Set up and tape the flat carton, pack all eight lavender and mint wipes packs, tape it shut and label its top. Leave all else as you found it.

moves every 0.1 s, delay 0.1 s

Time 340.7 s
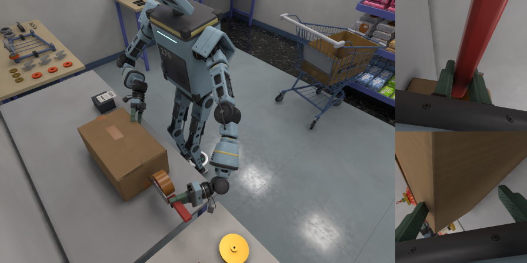C547 R412740487494555417504583555110e380713602 L473725358407504463492401509022e531684443

L513456486497500498500
L507451493498500498500
L500450501499500498500
L494451508499501499500
L491451511498501499500
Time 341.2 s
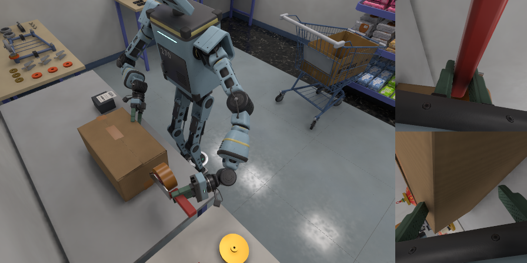C547 R412740487494556417504583555110e380713601 L474702356407507463487402514022e547665442

L492464510
L496482505
hold
hold
hold
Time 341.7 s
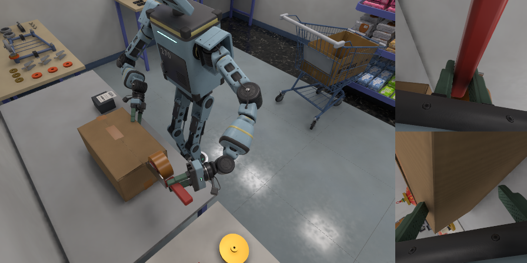C547 R412740487494555417504583555110e380713602 L472692359407507463486402516022e552660444

hold
hold
L500501500
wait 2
R501503502 L496495502500500502500
R501491503 L475475510493500511500
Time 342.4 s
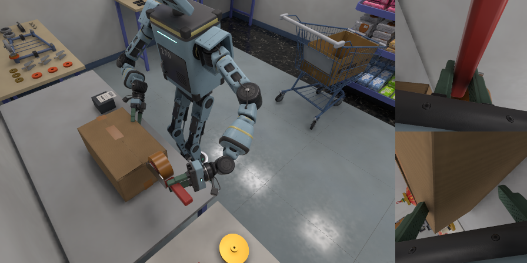C547 R412740487494556417504583555110e380713601 L472693359407507463486402516022e552660444

R502476506502500499500e489489496 L455454520487500520500
R504464516501500496500e485487504 L452448524487498521500
R507460529500500491500e485488516 L459453522490495519500
R506457532499501479500e484487526 L465459521493492517500
R502455530499502468500e483485532 L469464520495490514500e491504497
